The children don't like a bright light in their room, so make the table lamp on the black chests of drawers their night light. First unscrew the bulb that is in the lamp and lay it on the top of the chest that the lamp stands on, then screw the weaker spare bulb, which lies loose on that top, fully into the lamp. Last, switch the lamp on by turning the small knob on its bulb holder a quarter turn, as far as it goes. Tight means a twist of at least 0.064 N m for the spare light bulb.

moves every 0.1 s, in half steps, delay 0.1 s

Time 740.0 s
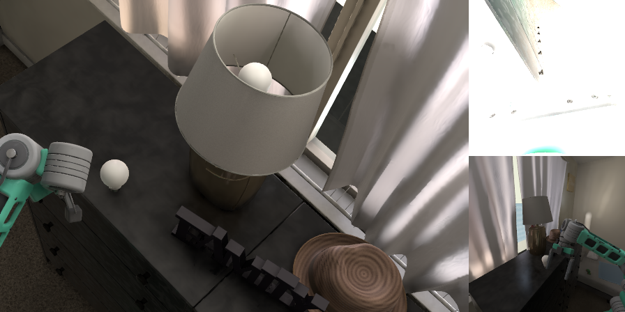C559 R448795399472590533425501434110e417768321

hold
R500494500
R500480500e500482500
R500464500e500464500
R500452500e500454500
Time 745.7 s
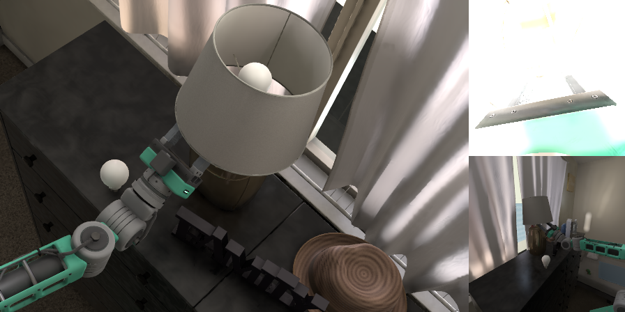C559 R532737412559449563437519575067e418757314

R527476511509504491500
R521476510509504491500
R519474508511506491500
R517472508511508489500
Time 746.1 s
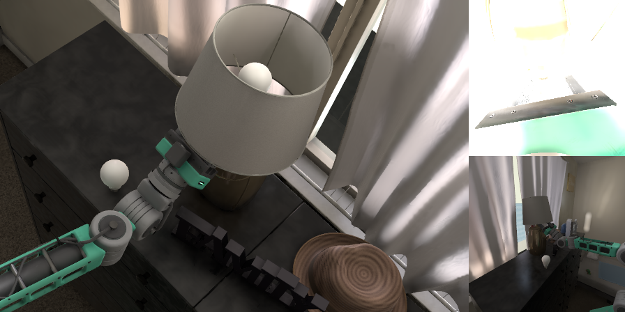C559 R537732414558441557441518579067e425758319

R515472508511510487500
R514472505511510487500
R510470505511510489500
R508468503511510487500
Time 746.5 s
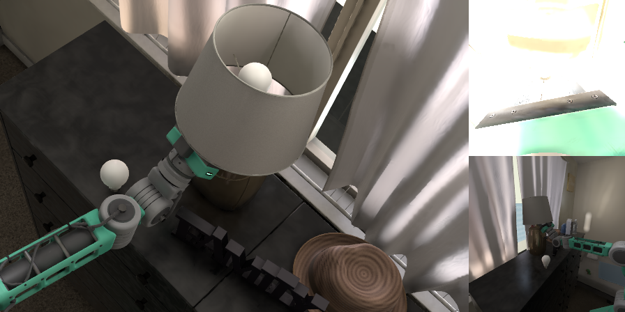C559 R540725415556432548448516584067e430760325

R508468503511510487500
R508470501511510489500
R506470503509510489500
R504470502507510489500
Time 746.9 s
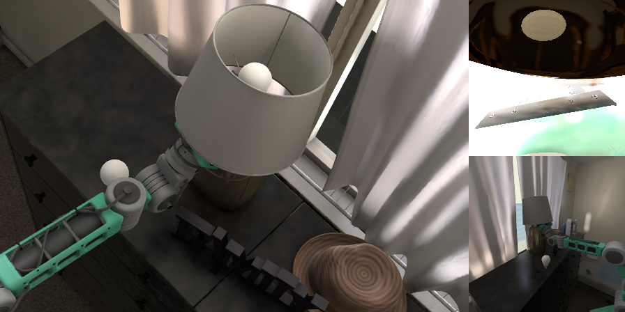C559 R542719416552424539455514588067e435762330

R506472503507512489500
R504474502507510491500
R502478504505508492500
R502488502503504494500
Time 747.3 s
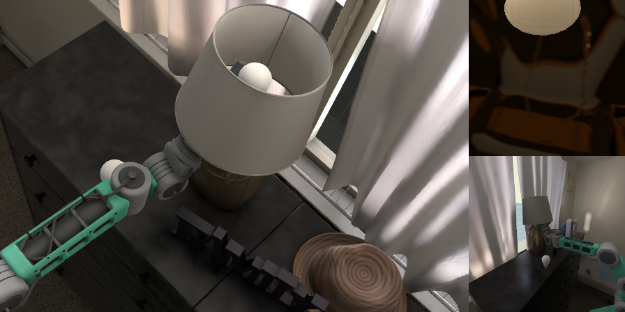C559 R543713417549419532463513592067e438765335

R502496500502502498500
hold
hold
R500500500500500500489
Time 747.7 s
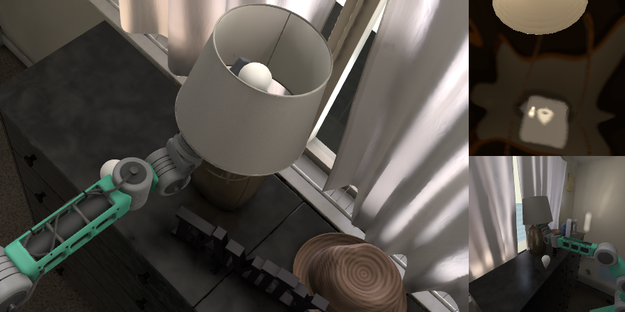C559 R543713417549418530464513592067e439766336

hold
hold
hold
hold
hold
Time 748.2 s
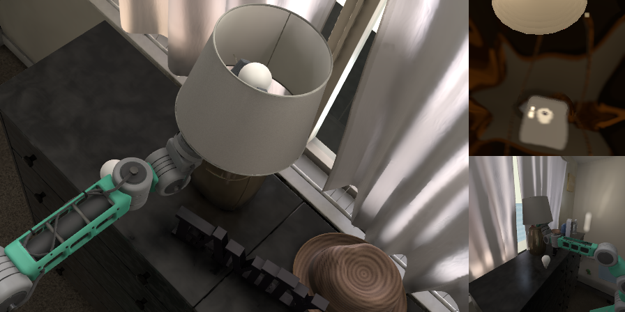C559 R543713417549418530464513592058e439766336

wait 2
R500502500500492500493
R500502502500484500500
R500502502500470500500
R498502504500456500508
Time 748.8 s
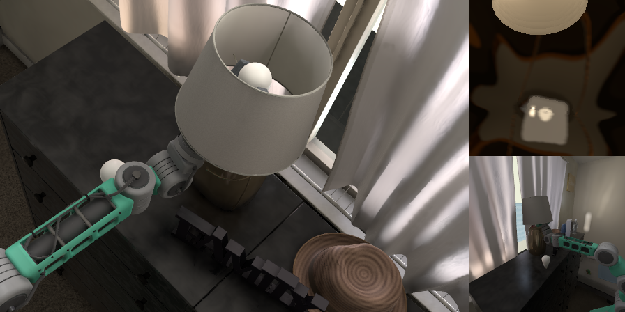C559 R543713417546418534457513589057e440765334

R498502502500444500500
R498502502500440500500
R498500500500442500500
R498500498500450500510
